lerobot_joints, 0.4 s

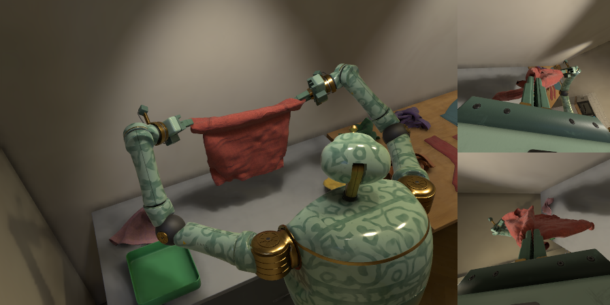R joints 96 38 -42 87 140 -87 -106, 568 -104 446, 17 91 -38, 17 -41 -90, 3. L joints 86 45 -6 86 138 -115 -120, 554 302 496, 49 -82 -31, -54 -56 62, 4. Torso joints 242. Base. Camera -376 512 1152, 72 -26 -64, -39 -92 -6
{"right_j1.pos": 95.9, "right_j2.pos": 37.7, "right_j3.pos": -42.4, "right_j4.pos": 86.6, "right_j5.pos": 140.4, "right_j6.pos": -87.3, "right_j7.pos": -105.6, "right_grip.pos": 3, "left_j1.pos": 86.0, "left_j2.pos": 44.6, "left_j3.pos": -6.0, "left_j4.pos": 86.0, "left_j5.pos": 138.5, "left_j6.pos": -115.4, "left_j7.pos": -119.8, "left_grip.pos": 3, "t1.pos": 241.5, "forward.pos": 0.0, "left.pos": 0.0, "turn_left.pos": 0.0}

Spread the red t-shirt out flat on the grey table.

{"right_j1.pos": 98.2, "right_j2.pos": 35.6, "right_j3.pos": -39.8, "right_j4.pos": 84.6, "right_j5.pos": 136.6, "right_j6.pos": -89.6, "right_j7.pos": -114.0, "right_grip.pos": 4, "left_j1.pos": 82.5, "left_j2.pos": 43.6, "left_j3.pos": -3.7, "left_j4.pos": 88.2, "left_j5.pos": 134.9, "left_j6.pos": -114.3, "left_j7.pos": -123.5, "left_grip.pos": 1, "t1.pos": 241.5, "forward.pos": 0.0, "left.pos": 0.2, "turn_left.pos": 0.0}
